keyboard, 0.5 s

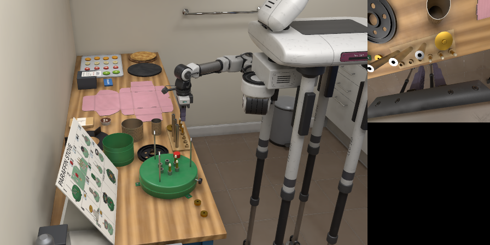R 7 881 1653, 0 100 0, -14 0 99, 22. Base. Camera 1768, 1 48 88, 100 -1 0

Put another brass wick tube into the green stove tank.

> f12 w3
